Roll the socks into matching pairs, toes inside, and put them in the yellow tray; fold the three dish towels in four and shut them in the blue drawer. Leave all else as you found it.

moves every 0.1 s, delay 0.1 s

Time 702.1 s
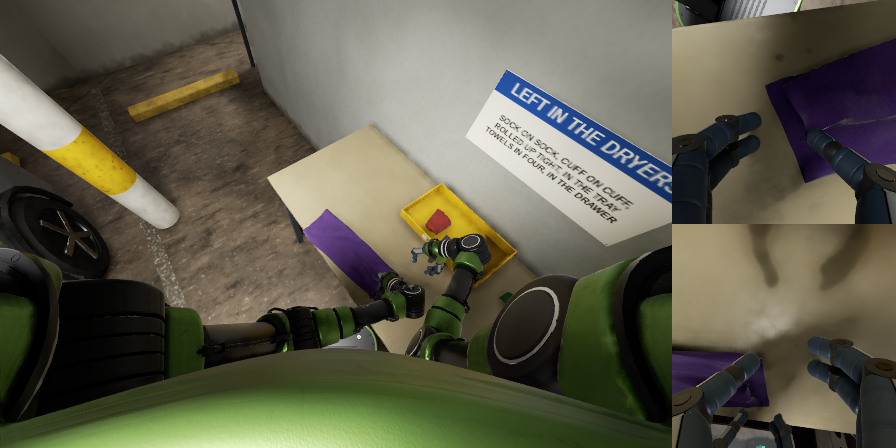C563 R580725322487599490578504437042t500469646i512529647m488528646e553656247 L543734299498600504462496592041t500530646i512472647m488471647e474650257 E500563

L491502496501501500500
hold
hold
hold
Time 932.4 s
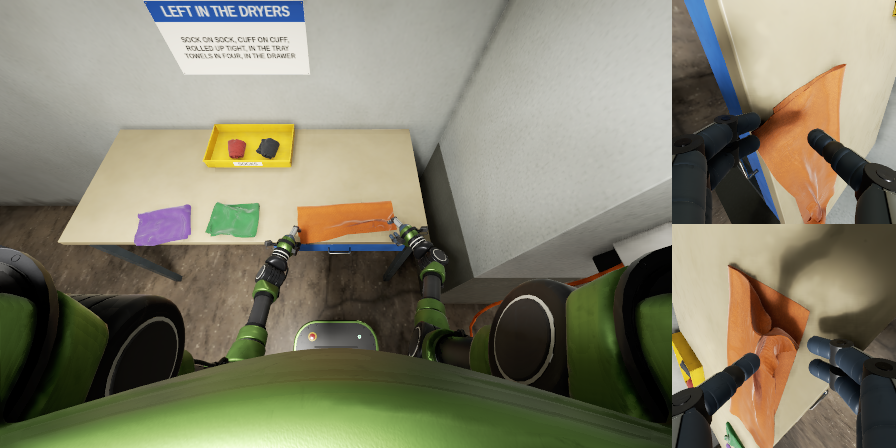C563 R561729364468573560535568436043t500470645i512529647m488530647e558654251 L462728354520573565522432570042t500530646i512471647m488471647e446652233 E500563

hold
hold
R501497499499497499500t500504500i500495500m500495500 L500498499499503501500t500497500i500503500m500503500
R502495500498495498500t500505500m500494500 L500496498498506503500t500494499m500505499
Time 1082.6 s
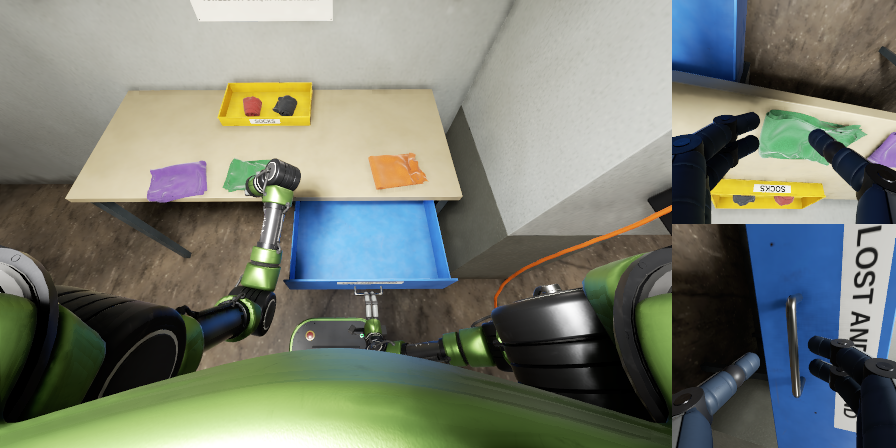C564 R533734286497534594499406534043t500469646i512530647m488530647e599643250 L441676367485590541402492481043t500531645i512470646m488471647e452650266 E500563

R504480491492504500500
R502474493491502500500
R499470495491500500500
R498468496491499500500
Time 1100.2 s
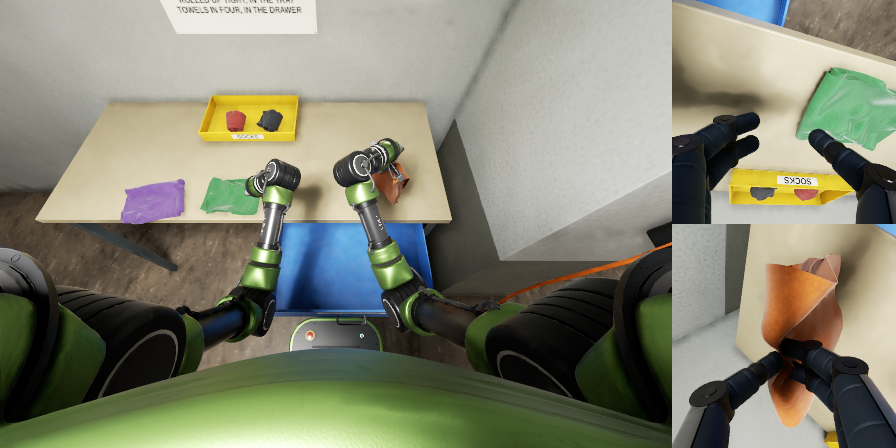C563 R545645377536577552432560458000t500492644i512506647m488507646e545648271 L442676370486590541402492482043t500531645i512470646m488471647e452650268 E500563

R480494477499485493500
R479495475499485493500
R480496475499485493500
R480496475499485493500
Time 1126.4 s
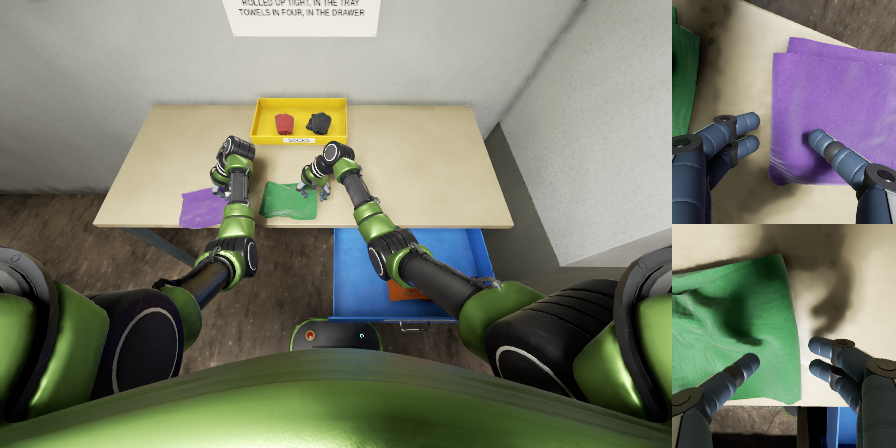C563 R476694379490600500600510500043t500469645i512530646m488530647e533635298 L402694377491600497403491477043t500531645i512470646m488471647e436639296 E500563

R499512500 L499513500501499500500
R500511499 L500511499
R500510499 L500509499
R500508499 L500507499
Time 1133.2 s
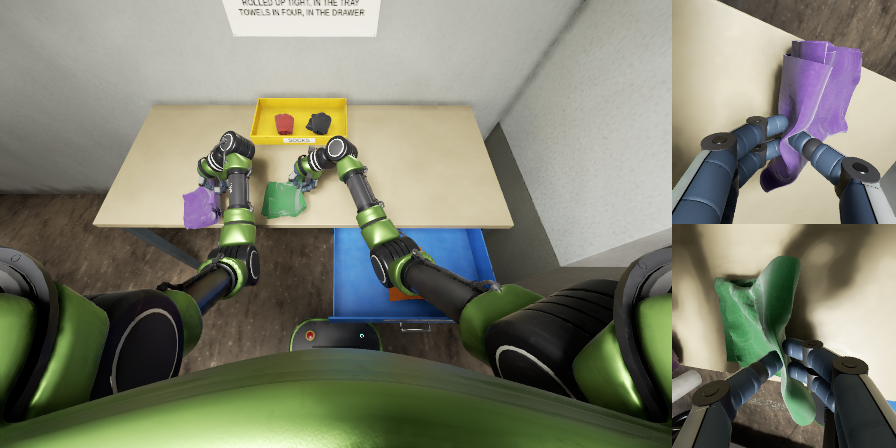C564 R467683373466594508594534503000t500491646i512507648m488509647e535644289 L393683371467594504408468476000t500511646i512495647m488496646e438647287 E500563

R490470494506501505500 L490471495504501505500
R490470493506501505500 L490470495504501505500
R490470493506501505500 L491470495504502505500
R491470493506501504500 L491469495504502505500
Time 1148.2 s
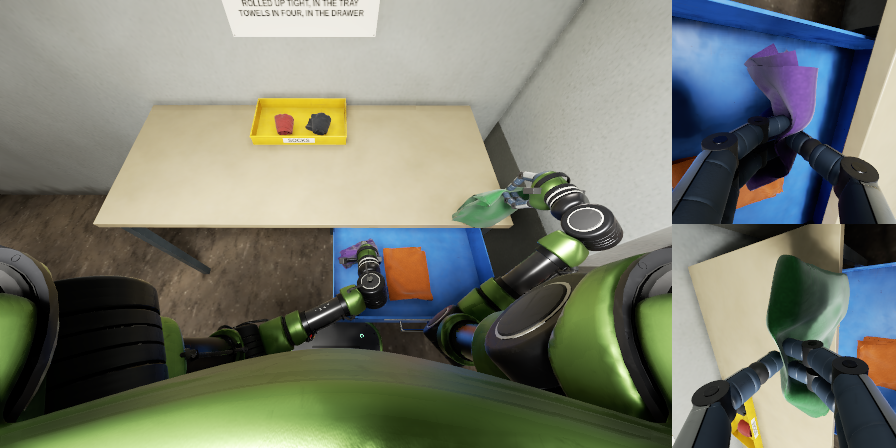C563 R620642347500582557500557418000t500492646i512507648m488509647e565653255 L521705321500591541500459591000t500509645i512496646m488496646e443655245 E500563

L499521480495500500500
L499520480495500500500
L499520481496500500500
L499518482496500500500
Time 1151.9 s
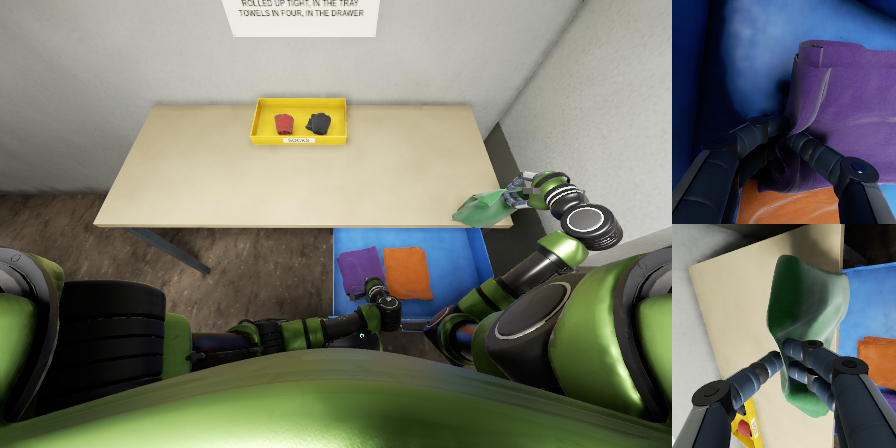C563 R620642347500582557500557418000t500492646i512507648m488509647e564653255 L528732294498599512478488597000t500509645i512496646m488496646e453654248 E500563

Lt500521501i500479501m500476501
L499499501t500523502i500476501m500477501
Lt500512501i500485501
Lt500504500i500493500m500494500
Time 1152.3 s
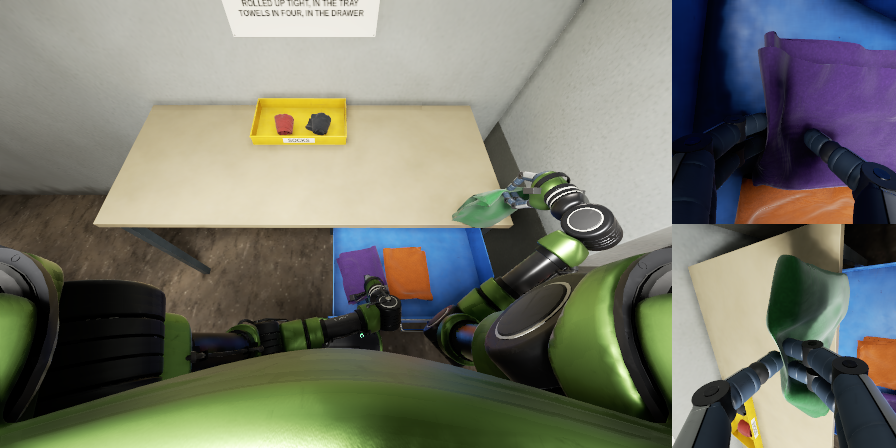C563 R620642347500582557500557418000t500492646i512507648m488509647e564653255 L528732294498599512478488597038t500529646i512475647m488474647e453654248 E500563

hold
L499499499
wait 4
L499497499
L499494498
L500488497
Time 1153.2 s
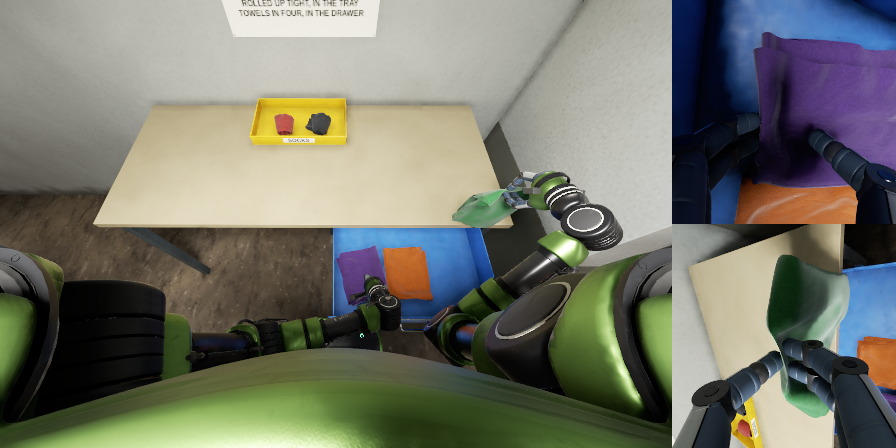C563 R620642347500582557500557418000t500492646i512507648m488509647e564653255 L528731294498599512478488597043t500531645i512471647m488470647e453654248 E500563

L500483497
L500477498
L499473498
L499467500501500501500
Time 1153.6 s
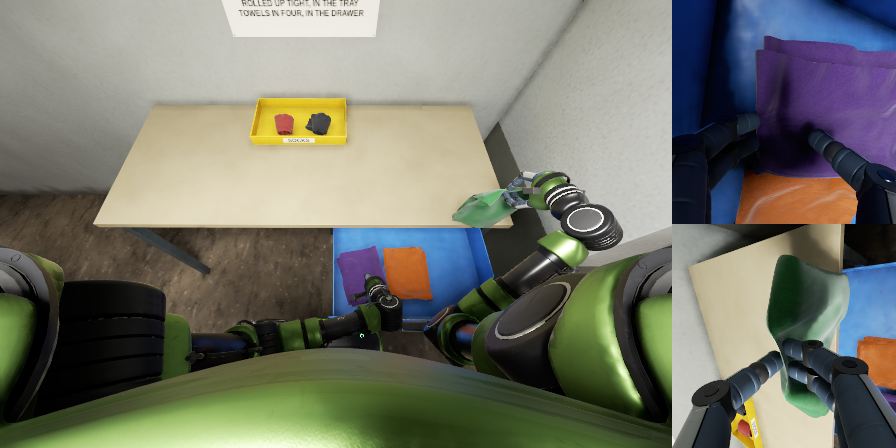C563 R620642347500582557500557418000t500492646i512507648m488509647e564653255 L528727294498599512478488597043t500531645i512471647m488470647e452654247 E500563

R499499498 L497462501503499501500
R499499497 L495455503505499501500
R498499496 L493450506506499501500
R498499495 L491446508506499502500
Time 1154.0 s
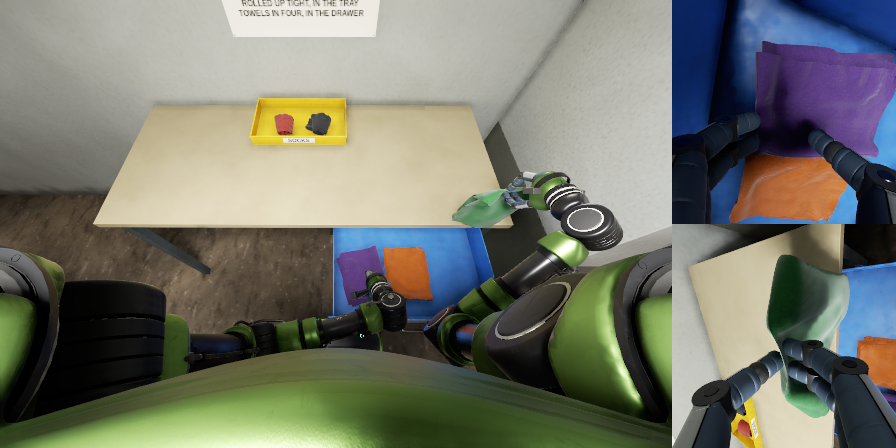C563 R620642346500582557500557418000t500492646i512507648m488509647e564653255 L527716294497599514478486596043t500531645i512471647m488470647e450654247 E500563

R498499495 L489444510506498502500
R498499494 L486446511506498502500
R498499494 L484450511506498502500
R498499493 L482457510505496502500
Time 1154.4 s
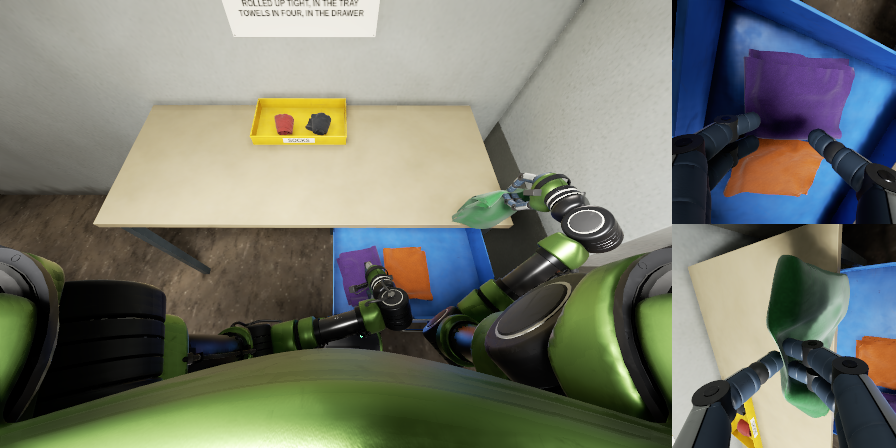C563 R620642345500582557500557418000t500492646i512507648m488509647e564653254 L525699297495598520477479595043t500531645i512471647m488470647e448654247 E500563

R497499492 L479462510504493502500
R497499492499500500500 L475466510503491501500
R497500491 L471468510503489501500
R497500490 L465469510503489501500
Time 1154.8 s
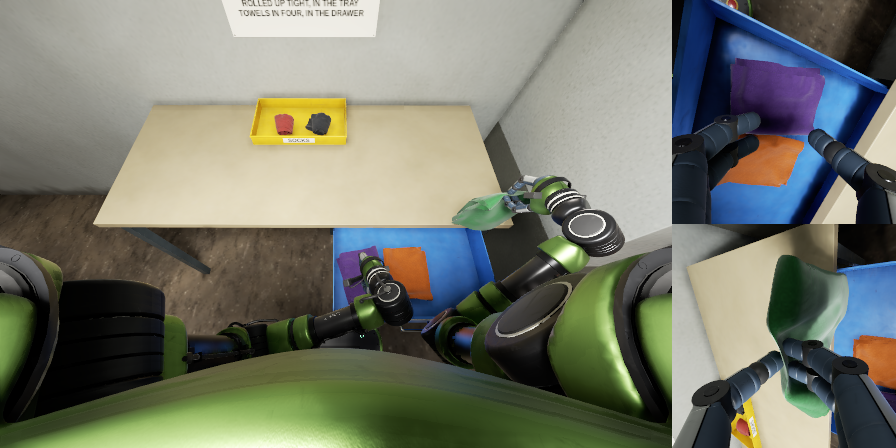C563 R620642343500583556500556417000t500492646i512507648m488509647e563654253 L519687301492597524472475592043t500531645i512471647m488470647e447655246 E500563

R496501489 L460470510503488502500
R496501488 L454472510502488502500
R495502487 L449473510502488502500
R495502486499500500500 L444475510502488501500
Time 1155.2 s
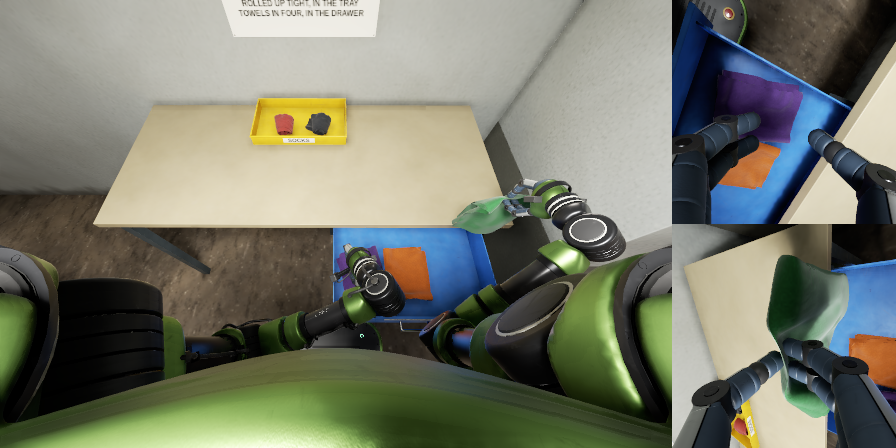C563 R619642340500583556500556417000t500492646i512507648m488509647e561654252 L507677304488596526461472588043t500531645i512471647m488470647e444655245 E500563

R495502486 L440477510503488501500
R495503485 L435479510503488502500
R495503485 L432482510503488502500
R495504484 L431485510503489502500
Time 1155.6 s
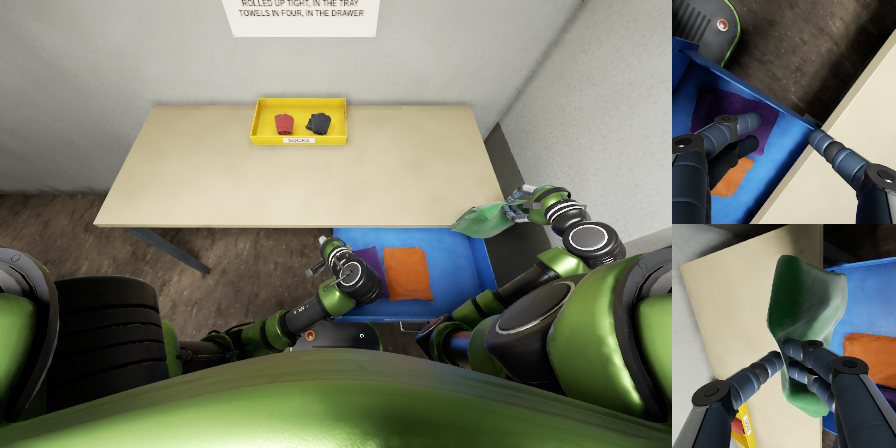C563 R618643337500583555500555417000t500492645i512507648m488509647e559654250 L490670308484595526450470581043t500531645i512471647m488470647e436655242 E500563

R495503485 L434488509503490502500
R495503486 L442491507502491502500
R496502489499500500500 L453494505502493501500
R498501492 L469496503501495501500
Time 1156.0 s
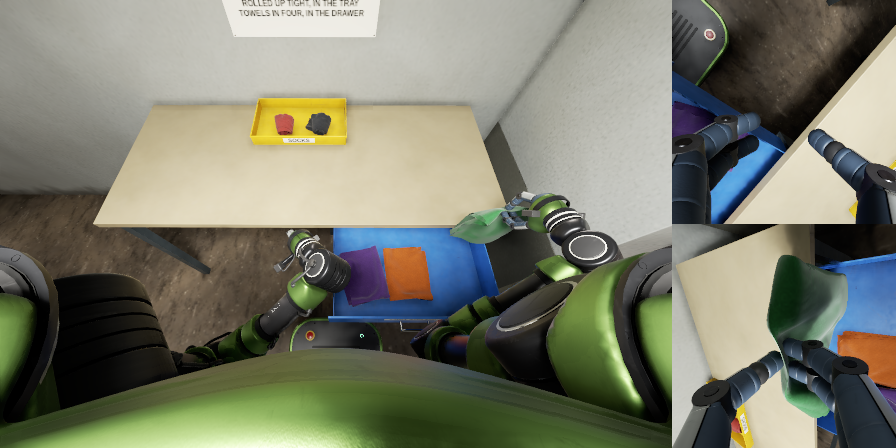C563 R617645332500583555500555417000t500492645i512507648m488509647e555655247 L468666311479594526441467574043t500531645i512471647m488470647e428653233 E500563

hold
hold
R499500499
hold
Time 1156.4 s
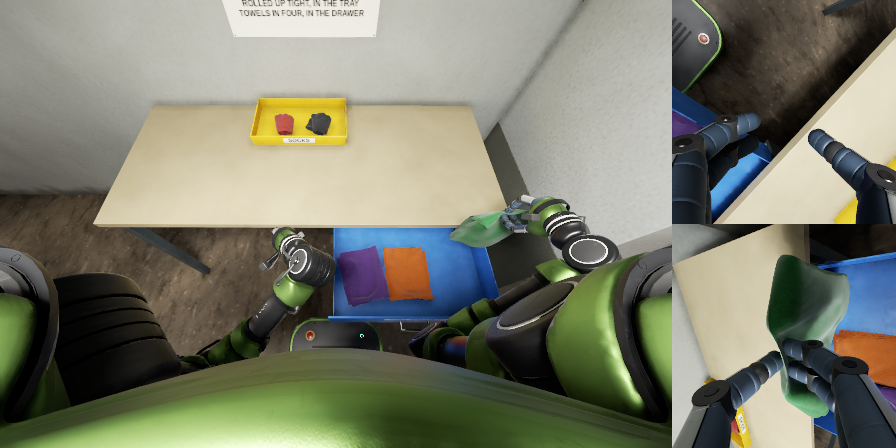C563 R616645331500584554500554416000t500492645i512507648m488509647e555655247 L462665312478594526439466572043t500531645i512471647m488470647e427652231 E500563

hold
hold
hold
hold
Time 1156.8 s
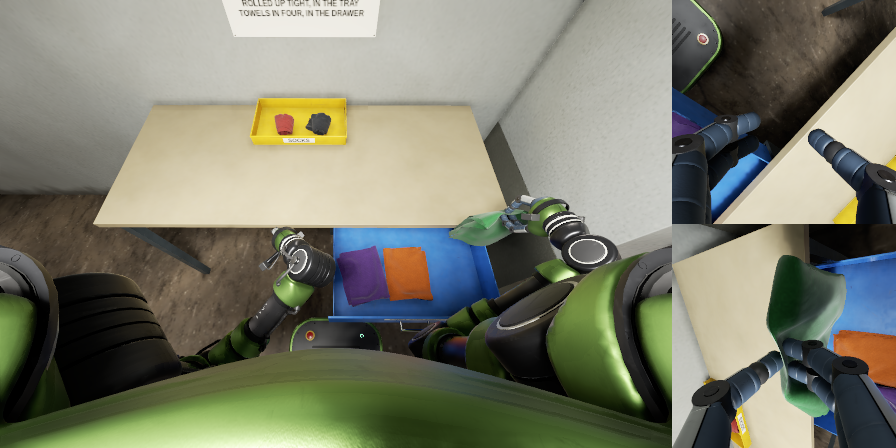C563 R616645331500584554500554416000t500492645i512507648m488509647e555655247 L462665312478594526439466572043t500531645i512471647m488470647e427652231 E500563

L500500500
hold
hold
hold
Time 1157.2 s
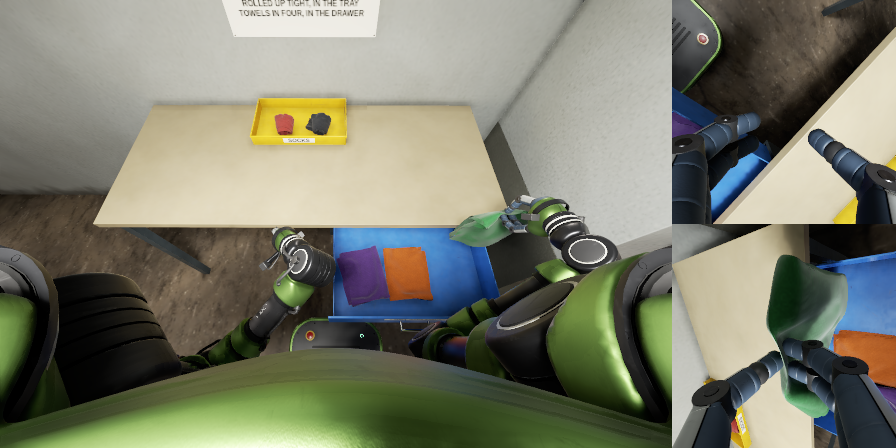C563 R616645331500584554500554416000t500492645i512507648m488509647e555655247 L462665312478594526439466572043t500531645i512471647m488470647e427653231 E500563

hold
hold
hold
hold
hold
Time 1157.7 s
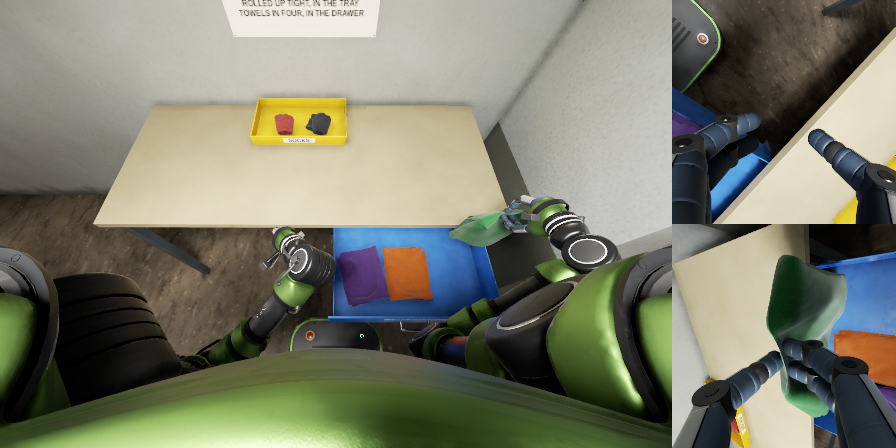C563 R616645331500584554500554416000t500492645i512507648m488509647e555655247 L462665312478594526439466572043t500531645i512471647m488470647e427653231 E500563

hold
hold
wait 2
R499503500500499500500
R498507501
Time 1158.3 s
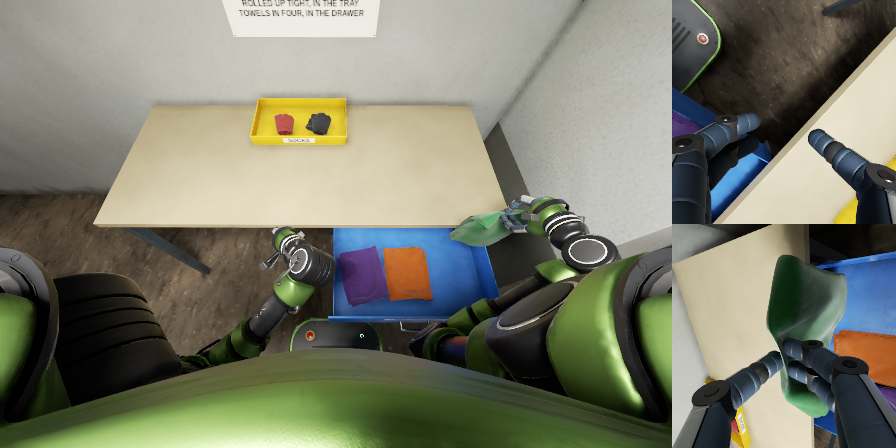C563 R616645331500584554500554416000t500492645i512507648m488509647e555655247 L462665312478594526439466572043t500531645i512471647m488470647e427653231 E500563

R498514503500497500500
R497520504500496500500
R497525505500495500500
R497528506500495500500
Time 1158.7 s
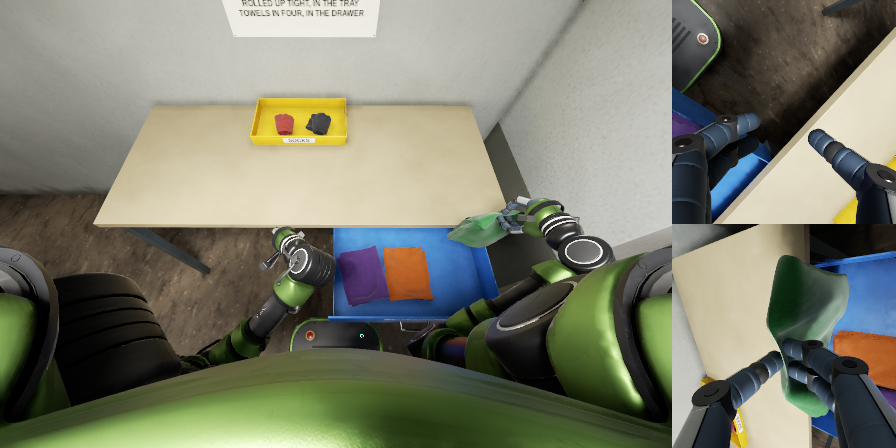C563 R616649332499584554502554416000t500492645i512507648m488509647e554655246 L462665312478594526439466572043t500531645i512471647m488470647e427653231 E500563

R498530508499495500500
R499531509499495500500
R499532510499496500500
R499533510499496500500
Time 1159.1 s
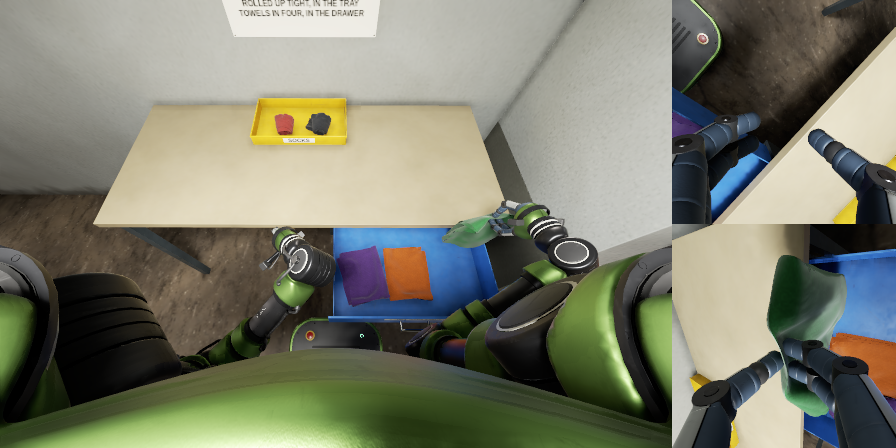C563 R615658334496584553506554416000t500492645i512507648m488509647e553655245 L462665312478594526439466572043t500531645i512471647m488470647e427653231 E500563

R499533510499496500500
R499533508499496500500
R500531506
R500530503499498499500
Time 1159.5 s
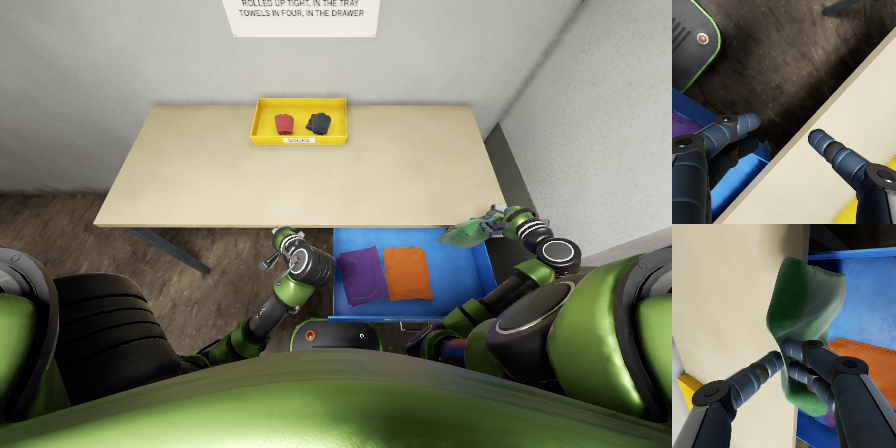C563 R615668337493585552510553416000t500492645i512507648m488509647e553655245 L462665312478594526439466572043t500531645i512471647m488470647e427653231 E500563

R500529502498499499500
R499528500
R499526497498501500500
R499524492498501500500
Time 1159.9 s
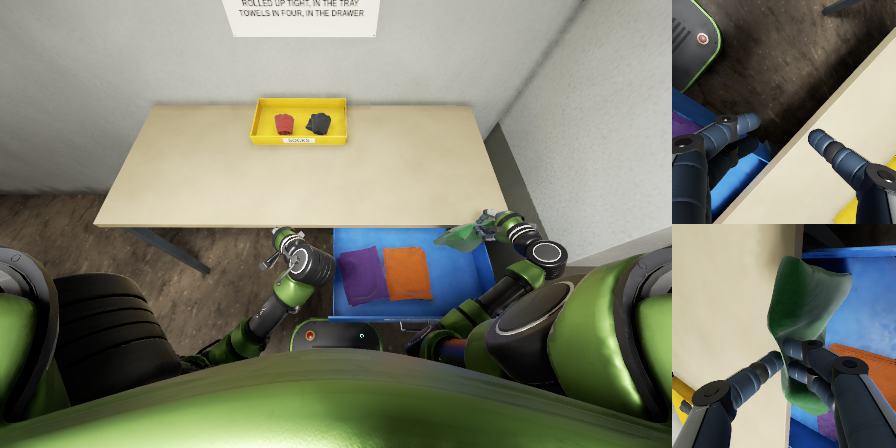C563 R615679338493586550512551415000t500492645i512507648m488509647e552655245 L462665312478594526439466572043t500531645i512471647m488470647e427653231 E500563

R499522487498502500500
R499522482497501499500
R499521480497502499500
R499521479
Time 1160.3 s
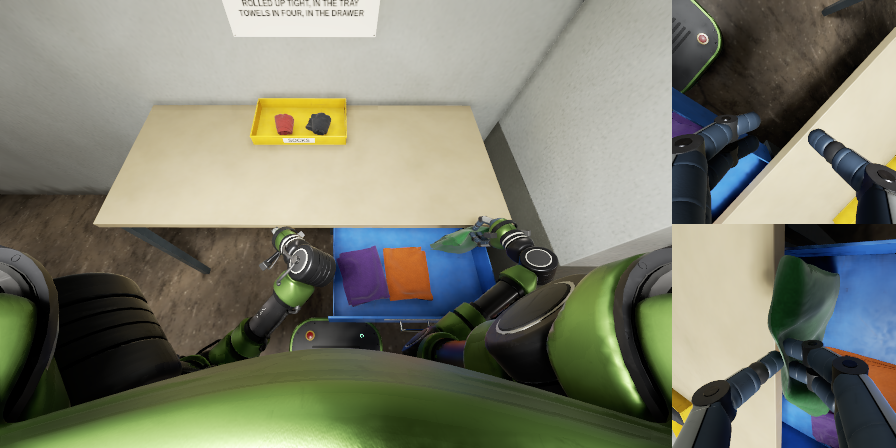C563 R615685336494587549511549414000t500492645i512507648m488509647e550655243 L462665312478594526439466572043t500531645i512471647m488470647e427653231 E500563

R499521479497502500500
R499521480497502500500
R499522480497502500500
R500521481497503500500
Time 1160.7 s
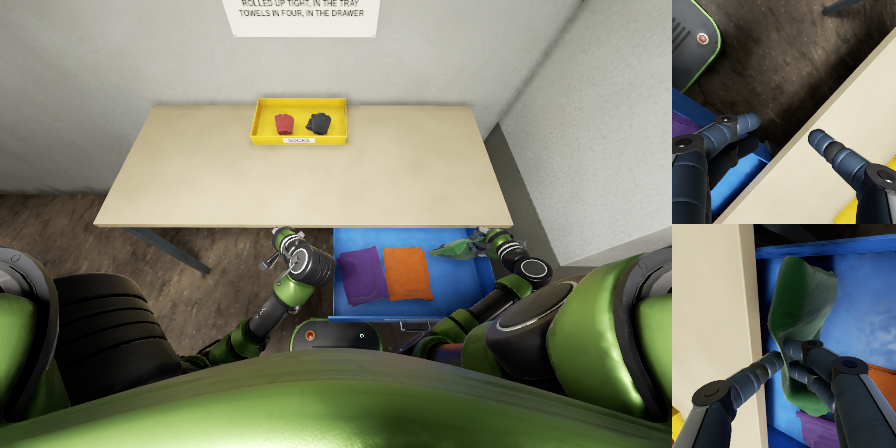C563 R615692329495588546509547412000t500492645i512507648m488509647e547654241 L462665312478594526439466572043t500531645i512471647m488470647e427653231 E500563

R500521481497503499500
R499521481496503499500
R499521481496502499500
R499521481496502500500
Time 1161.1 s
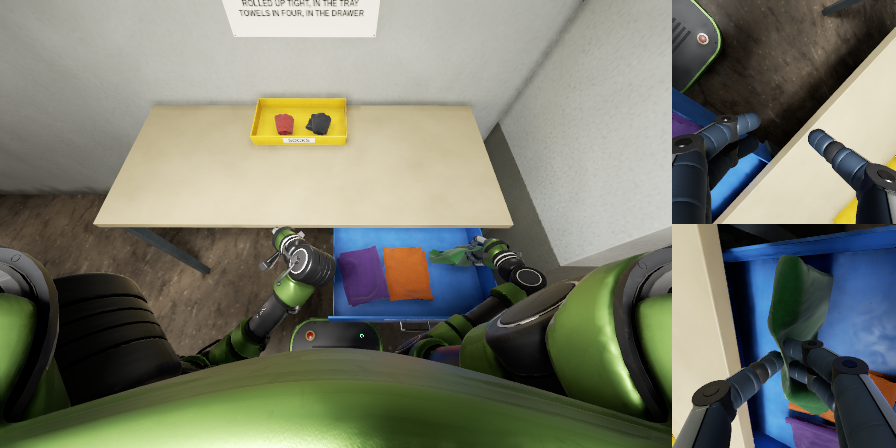C563 R615699324496590544507544410000t500492645i512507648m488509647e544654240 L462665312478594526439466572043t500531645i512471647m488470647e427653231 E500563

R500521481496502500500
R499522481496503500500
R499521481495503500500
R500520481495503499500
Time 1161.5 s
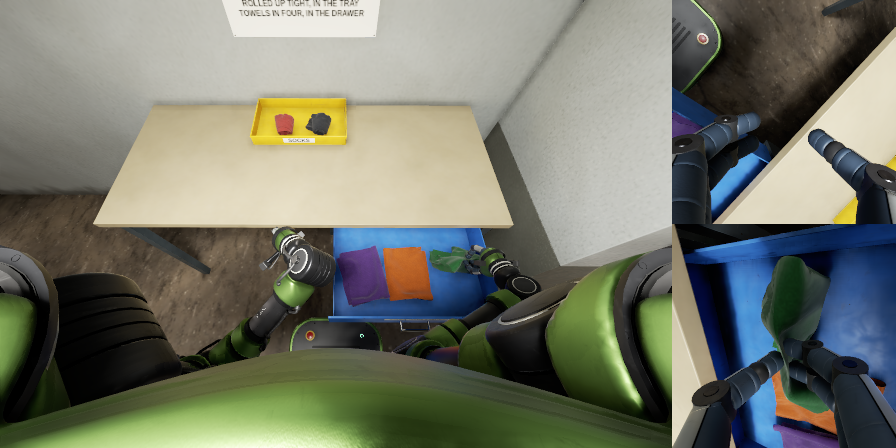C563 R615706318497592540505540408000t500492645i512507648m488509647e541654239 L462665312478594526439466572043t500531645i512471647m488470647e427653231 E500563

R500520482495503500500
R499519482496503500500
R499518484496502500500
R499516485496502500500
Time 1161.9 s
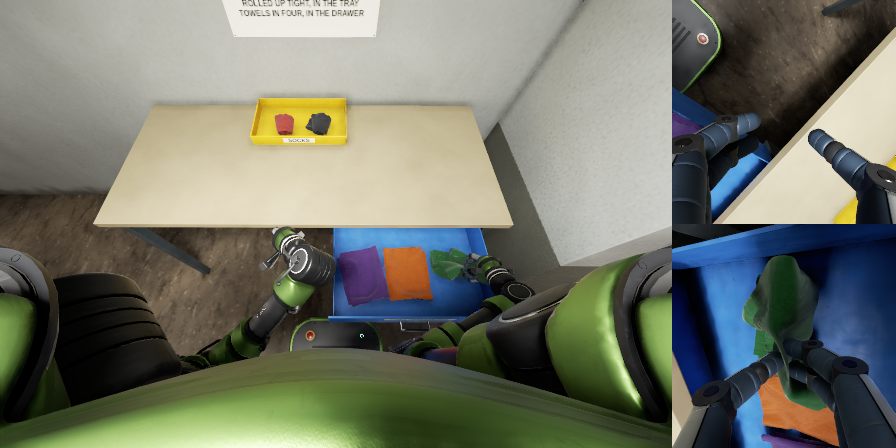C563 R615713312499594535502535406000t500492645i512507648m488509647e539654239 L462665312478594526439466572043t500531645i512471647m488470647e427653231 E500563

R500514487497502500500
R500510490497502500500
R500506493
hold
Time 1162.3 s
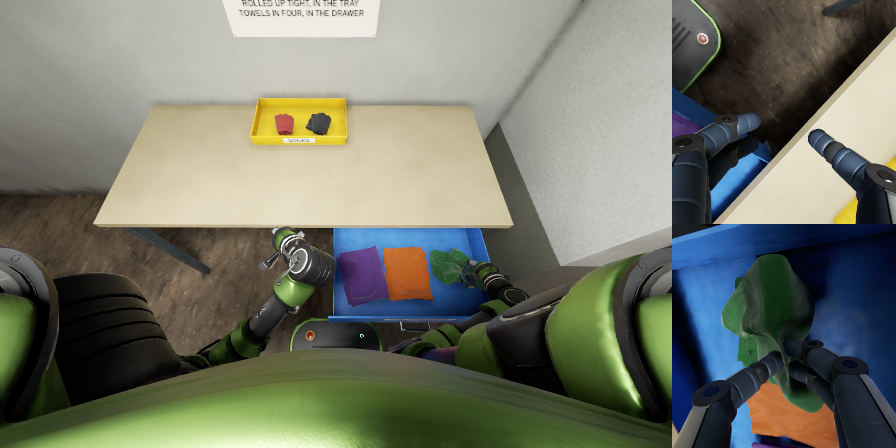C563 R615717308499595532500532405000t500492645i512507648m488509647e538653239 L462665312478594526439466572043t500531645i512471647m488470647e427653231 E500563

hold
hold
hold
hold
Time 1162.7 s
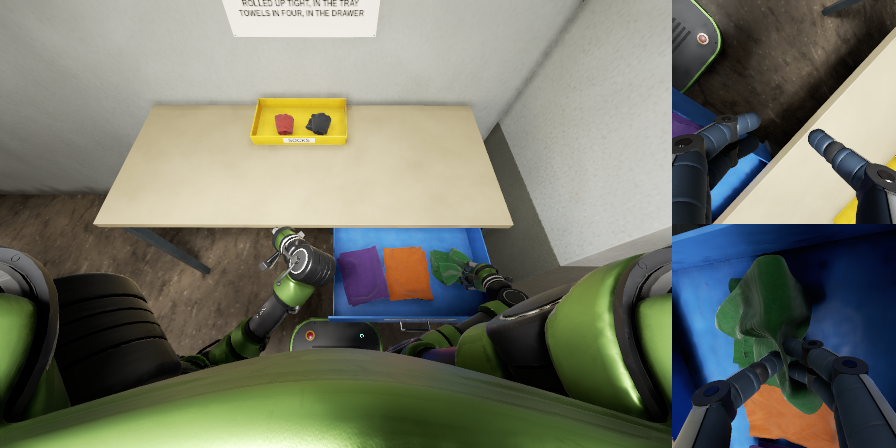C563 R615718307500595531500531405000t500492645i512507648m488509647e538653239 L462665312478594526439466572043t500531645i512471647m488470647e427653231 E500563

hold
R501500500
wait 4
R499496502
R499491504
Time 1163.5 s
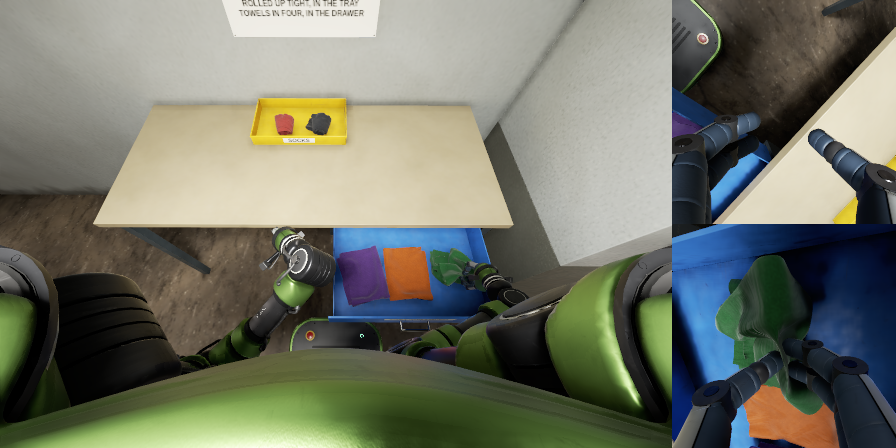C563 R615718307500595531500531405000t500492645i512507648m488509647e538653239 L462665312478594526439466572043t500531645i512471647m488470647e427653231 E500563

R500485507
R500480509
R500476510
R500473510499500500500
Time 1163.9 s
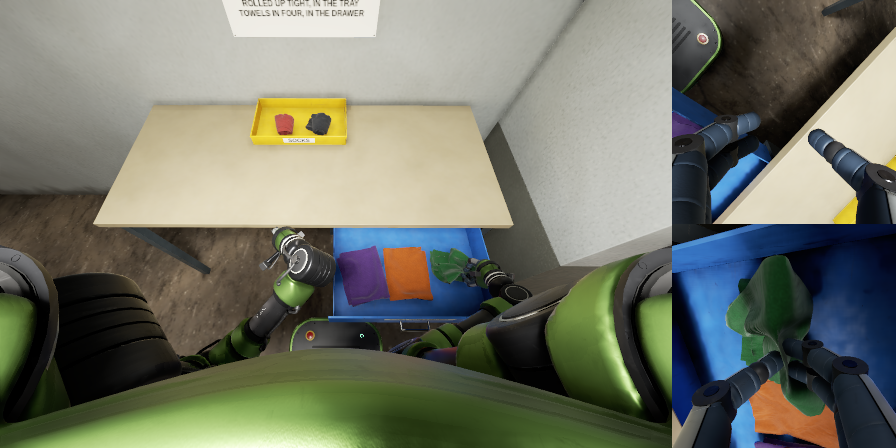C563 R615714310500595531500531405000t500492645i512507648m488509647e538653238 L462665312478594526439466572043t500531645i512471647m488470647e427653231 E500563

R500472509
R500471508
R499470506498500500500
R499470504497500500500
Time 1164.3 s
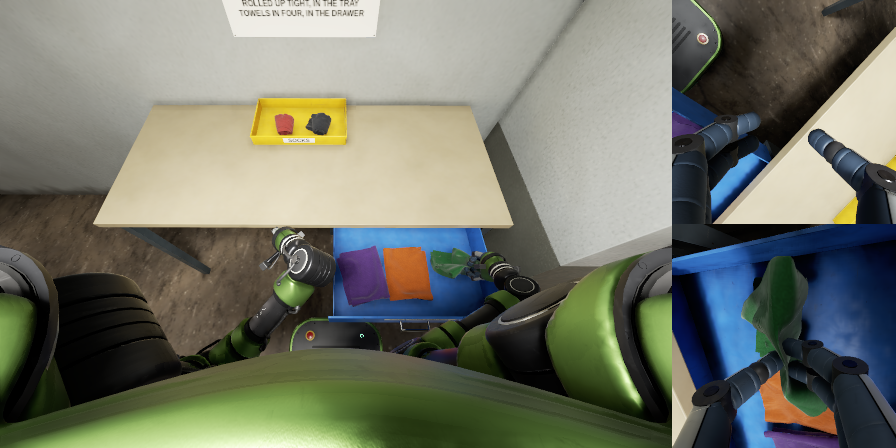C563 R615706313500595530500530405000t500492645i512507648m488509647e539654238 L462665312478594526439466572043t500531645i512471647m488470647e427653231 E500563

R499469503496500500500
R499470502496500500500
R499469502496500500500
R499469502496500500500
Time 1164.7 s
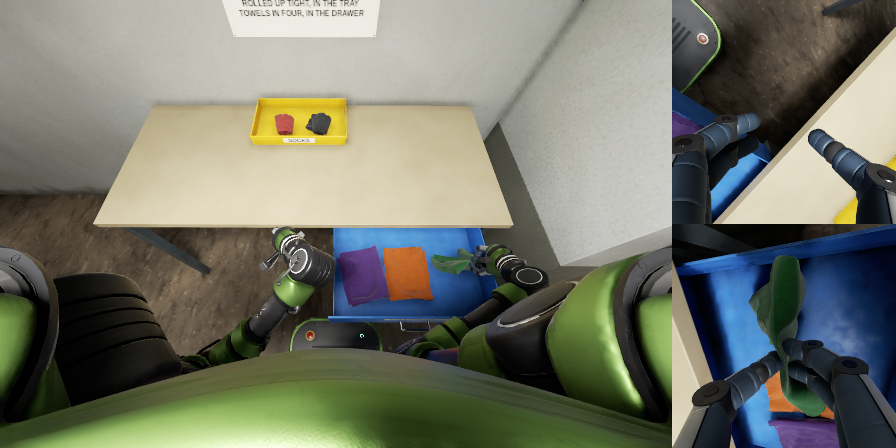C563 R615696314500597526500526403000t500492645i512507648m488509647e541654238 L462665312478594526439466572043t500531645i512471647m488470647e427653231 E500563

R499469502495500500500
R499469501495500500500
R499469501495500500500
R499469501496500500500
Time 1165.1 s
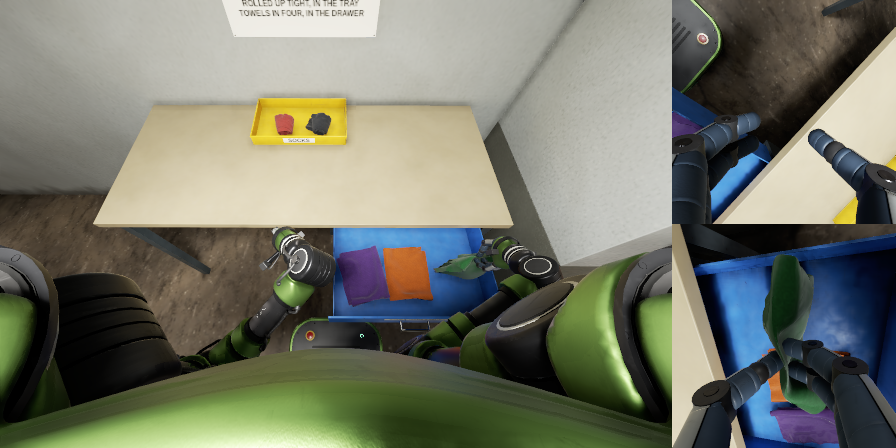C563 R615687314500598521500521402000t500492645i512507648m488509647e543654239 L462665312478594526439466572043t500531645i512471647m488470647e427653231 E500563

R499469501496500500500
R499471500496500501500
R498476500
R499480500497500500500
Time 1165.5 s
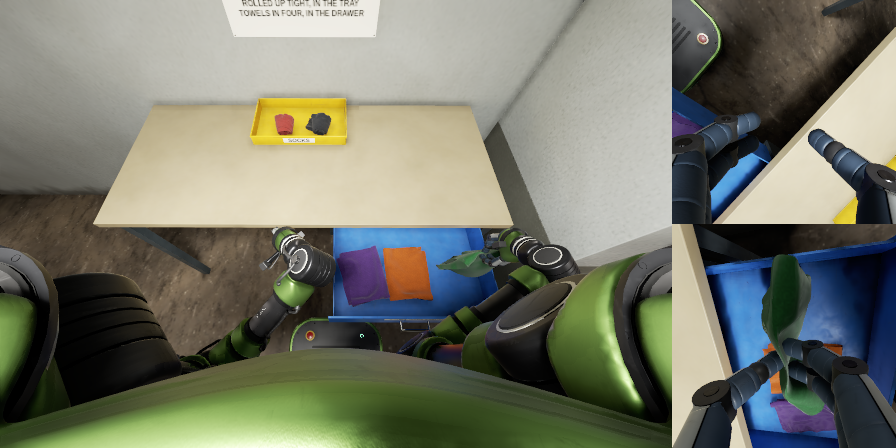C563 R615678315500599517500517401000t500492645i512507648m488509647e547654241 L462665312478594526439466572043t500531645i512471647m488470647e427653231 E500563

R499488499498500500500
hold
hold
hold
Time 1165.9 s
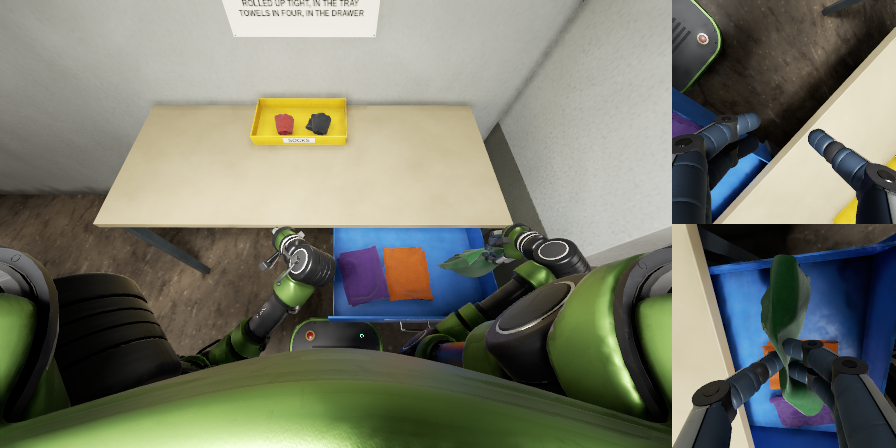C563 R614674315500599515500515401000t500492645i512507648m488509647e549655243 L462665312478594526439466572043t500531645i512471647m488470647e427653231 E500563

hold
hold
hold
hold
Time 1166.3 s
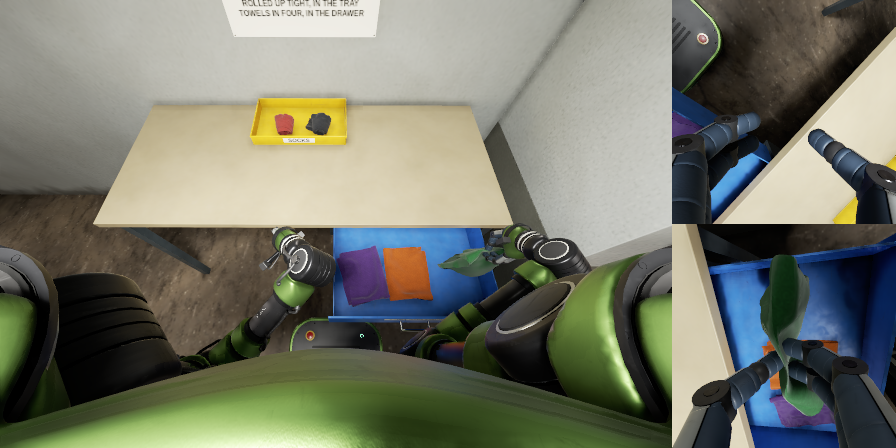C563 R614674315500599515500515401000t500492645i512507648m488509647e549655243 L462665312478594526439466572043t500531645i512471647m488470647e427653231 E500563

hold
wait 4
R499498494
R499498488500499500500
R499497480501498500500
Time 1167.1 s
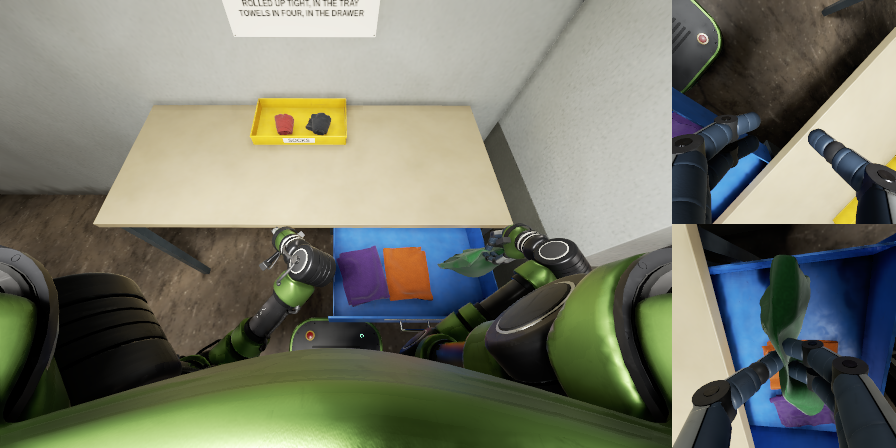C563 R614674314500599515500515401000t500492645i512507648m488509647e549655243 L462665312478594526439466572043t500531645i512471647m488470647e427653231 E500563

R499497473
R499497468501498500500
R499498466501497500500
R500499466501497500500
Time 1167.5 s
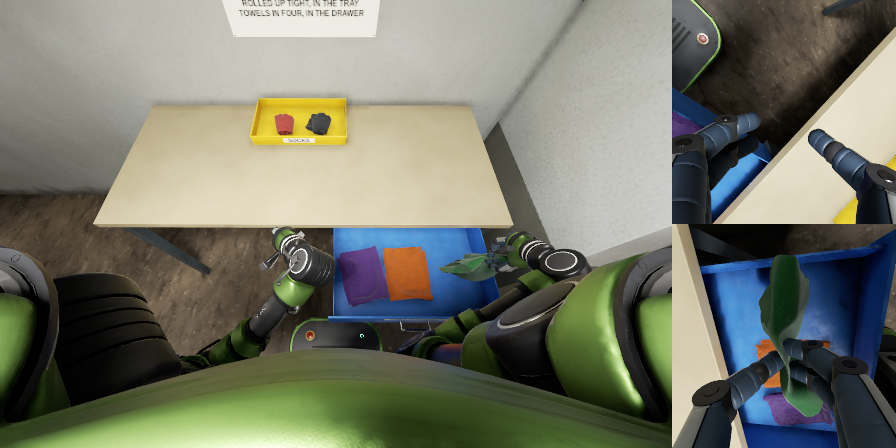C563 R614673307500599516501516401000t500492645i512507648m488509647e546654241 L462665312478594526439466572043t500531645i512471647m488470647e427653231 E500563

R500499467501497500500
R500500468501497500500
R499500468501497500500
R499501468501497500500
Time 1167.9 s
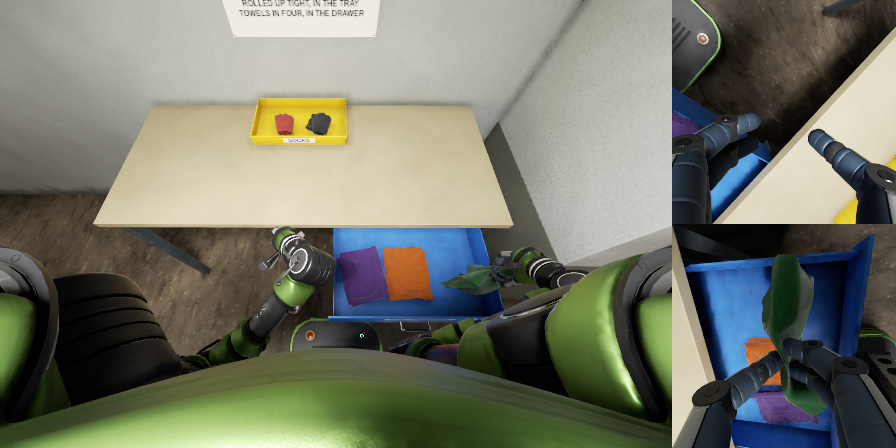C563 R614673298499599517505517402000t500492645i512507648m488509647e542654241 L462665312478594526439466572043t500531645i512471647m488470647e427653231 E500563

R499501469501497500500
R500502471501497500500
R500503474501497500500
R500504480501497500500 L500500499
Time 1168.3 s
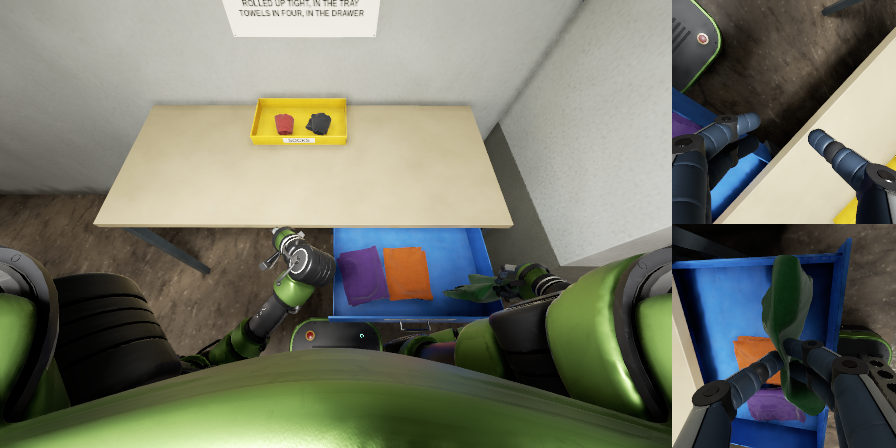C563 R614674288499598519508519402000t500492645i512507648m488509647e538654242 L462665312478594526439466572043t500531645i512471647m488470647e427653231 E500563

R499505486501497500500
R499508494
R499511499
R500515504500500500500
